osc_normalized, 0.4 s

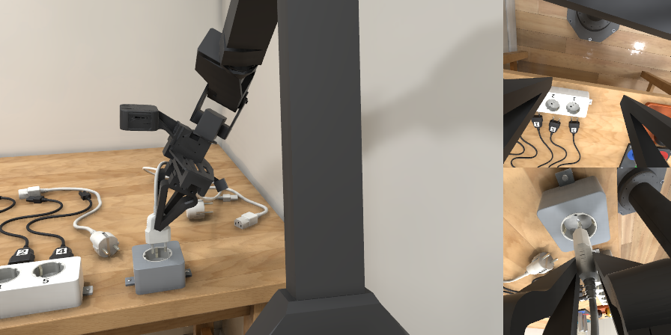R 448 -373 97, -4 49 -87, -100 -8 0, 13. L 285 -3 220, -3 0 -100, -1 100 0, 66. Camera -122 -383 369, 92 -20 -33, -20 -98 2

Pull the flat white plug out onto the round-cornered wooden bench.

[-0.012, -0.007, 0.049, -0.002, 0.006, 0.001, 0.75, 0.000, 0.000, 0.000, 0.000, 0.000, 0.000, -1.00]
